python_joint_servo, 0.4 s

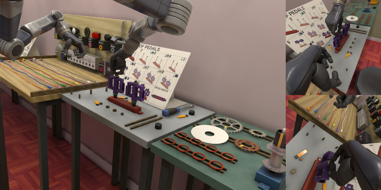R joints 19 69 -100 76 92 -43 -34, 467 56 133, 0 -1 -100, 10 99 -1, 0, tips 17 35 106, 19 55 108, 6 43 69, -10 41 61, -22 40 56. L joints 74 26 -49 93 68 -108 -38, 369 264 179, -32 -34 -88, -72 69 0, 14, tips 18 -27 106, 17 -67 108, 6 -44 74, -10 -40 66, -21 -39 60. Torso joints 693. Base. Camera -260 -757 390, 72 63 -30, 68 -73 9
right.servo_j([0.334, 1.207, -1.745, 1.319, 1.599, -0.756, -0.600])
right.gripper.move(0.000)
right.move_thumb(0.017, 0.035, 0.106)
right.move_index(0.019, 0.055, 0.108)
right.move_middle(0.006, 0.043, 0.069)
right.move_ring(-0.010, 0.041, 0.061)
right.move_little(-0.022, 0.040, 0.056)
left.servo_j([1.287, 0.457, -0.856, 1.624, 1.191, -1.882, -0.672])
left.gripper.move(0.014)
left.move_thumb(0.018, -0.027, 0.106)
left.move_index(0.017, -0.067, 0.108)
left.move_middle(0.006, -0.044, 0.074)
left.move_ring(-0.010, -0.040, 0.066)
left.move_little(-0.021, -0.039, 0.060)
torso.move(0.693)
base.move(0.000, 0.000, 0.000)

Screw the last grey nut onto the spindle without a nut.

right.servo_j([0.393, 1.096, -1.731, 1.536, 0.836, -0.813, 0.428])
right.move_thumb(0.019, 0.047, 0.099)
right.move_index(0.022, 0.042, 0.100)
right.move_middle(0.006, 0.044, 0.067)
right.move_ring(-0.010, 0.042, 0.061)
right.move_little(-0.021, 0.040, 0.055)
left.servo_j([1.287, 0.456, -0.856, 1.627, 1.191, -1.883, -0.670])
left.move_index(0.018, -0.067, 0.108)
